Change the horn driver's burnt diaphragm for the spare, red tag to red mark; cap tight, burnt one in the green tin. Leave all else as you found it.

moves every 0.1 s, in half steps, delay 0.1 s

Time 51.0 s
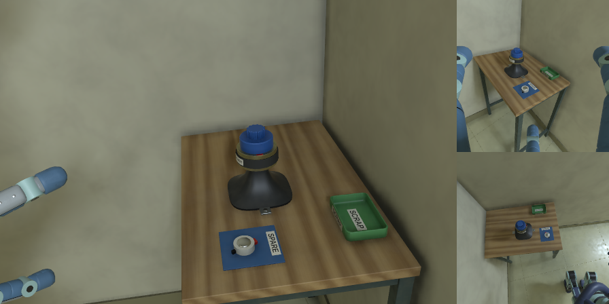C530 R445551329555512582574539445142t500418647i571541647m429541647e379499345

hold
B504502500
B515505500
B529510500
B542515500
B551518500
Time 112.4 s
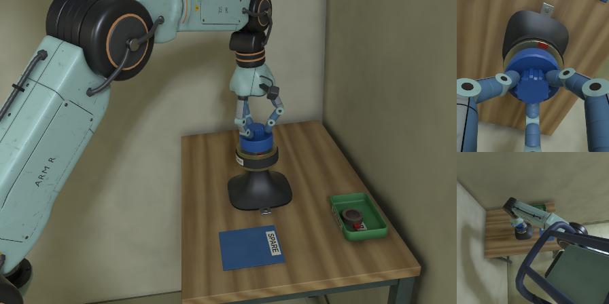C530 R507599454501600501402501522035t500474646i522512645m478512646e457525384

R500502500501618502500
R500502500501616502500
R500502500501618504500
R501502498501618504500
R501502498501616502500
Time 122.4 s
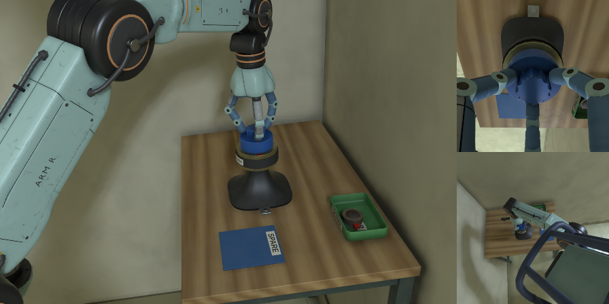C530 R507600454501600500596500472045t500469646i527515647m474515646e457525384

R500500500501382498500
R500500500499382498500
R500500500499380496500
R500500500499382498500
R500498500499382498500
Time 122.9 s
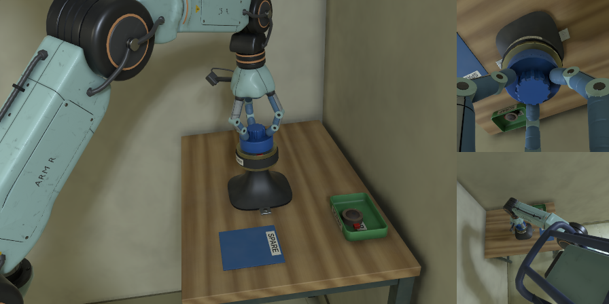C530 R507600454501600501568499573046t500469646i527515647m473515646e457525384

R502500501499384498500
R500500500499382498500
R500500500499382498500
R500500500499382496500
R500502500499384496500
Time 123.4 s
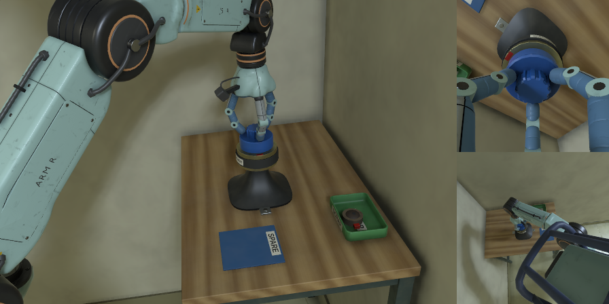C530 R507600454500600500466500594046t500469646i527515647m473515646e457525384

R500500500499380498500
R500500500499382498500
R500500500499384498500
R500500500499386498500
R500500500501402498500
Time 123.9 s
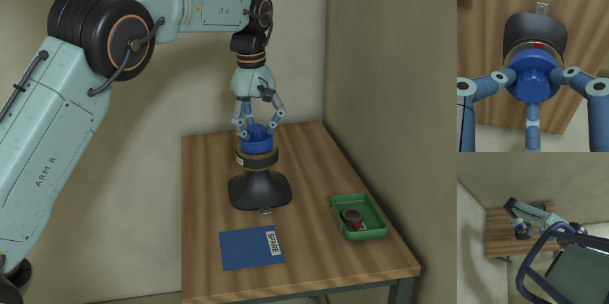C530 R507600454500600500401500512046t500469646i527515647m473515646e457525384

R500500500501428498500
R500500500501462498500
R500500500500488500500
R500500500500498500500
hold
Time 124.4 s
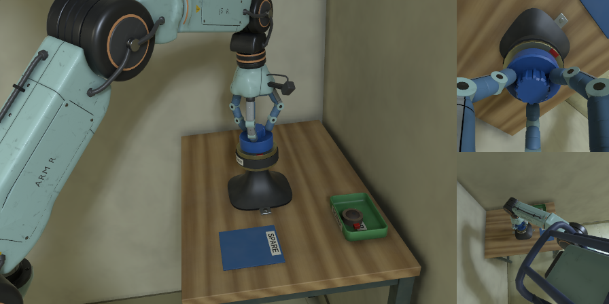C530 R507600454500600501405500468046t500469646i527515647m473515646e457525384

Rt500505500i495497500m504498500
hold
Rt500505500i495497500m504498500
Rt500502500i495497500m504498500
Rt500501500i499499499m500499500
Rt500505498i493496497m506496498
Rt500511496i487493494m512493494
Rt500512495i485492493m514492493
R500500500500504500500i485492493
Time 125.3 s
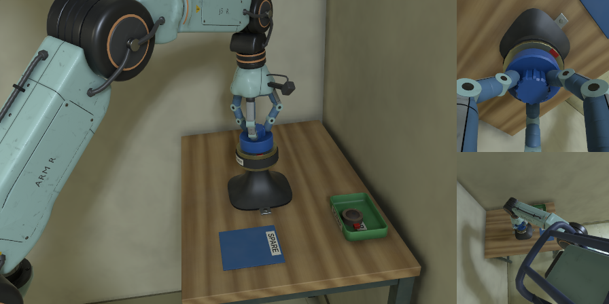C530 R507600454500600501405501468035t500474646i522512647m478513646e457525384

R500500500500522500500
R500498500499546502500i485491493m514492494
R500498500501578502500t500511496
R500500500501604502500i484491493m514491494
R500500500501614502500t500512495i483491492m515490493
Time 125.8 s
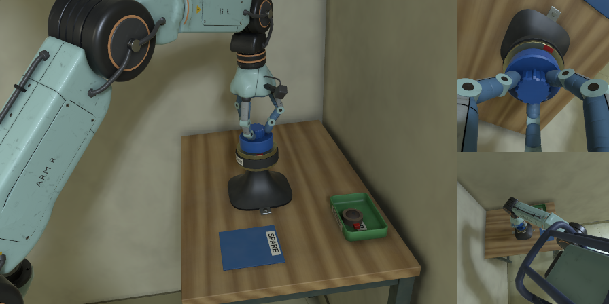C530 R507600454500600501400500502034t500475646i522512646m478513646e457525384

R500500500501616502500
R500498500501616502500
R500498500501618504500
R500500500501618504500
R500500500501618502500
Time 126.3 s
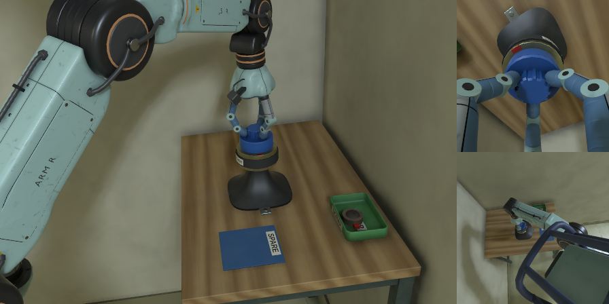C530 R507600454501600500453500588034t500475646i522512646m478513646e457525384

R500498500501618502500
R500498500501616502500
R500500500501618502500
R500500500503616503500
R500498500503618503500
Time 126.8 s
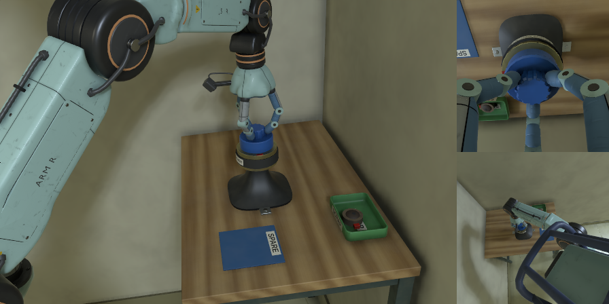C530 R507600454501600500557500582034t500475646i522512646m478513646e457525384

R500498500501616502500
R500500500501618502500
R500500500503616503500
R500498500503618503500
R500498500501618502500
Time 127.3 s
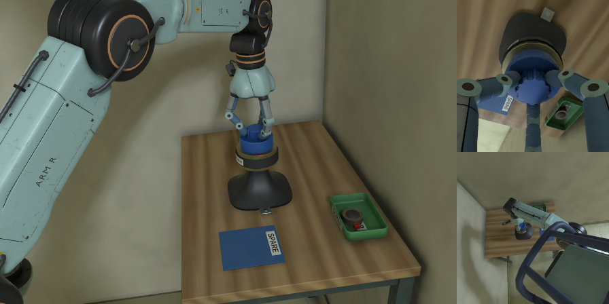C530 R507600454501600500599499488034t500475646i522512647m478513646e457525384

R500500500501618502500
R500500500501612502500
R500498500501592502500
R500498500502570501500
R500498500502540501500
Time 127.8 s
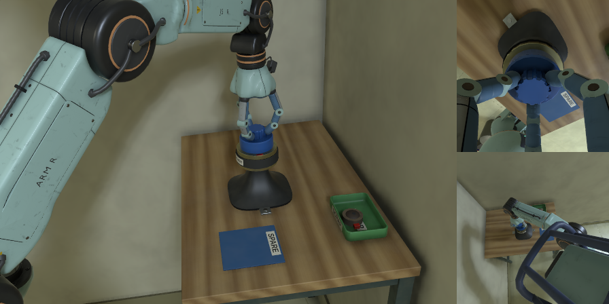C530 R507600454500600500542500409034t500475646i522512647m479513646e458526385

hold
R500498500500502500500
hold
hold
R500498500500498500500t500509497i487493494m511492495
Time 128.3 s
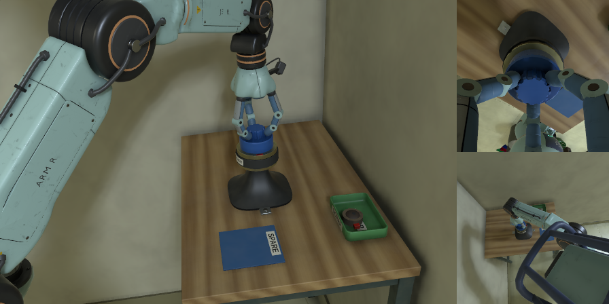C530 R507600454500600500525500403034t500475646i522512646m479513646e458526384

R500500500501494498500t500503499i495498498m504497498
R500500500501484498500t500499500i501500500m499501500
R498500499500468500500t500497500i503501500m498502500
R500500500500432500500t500496500i503501500m497502500
R500500500501400498500
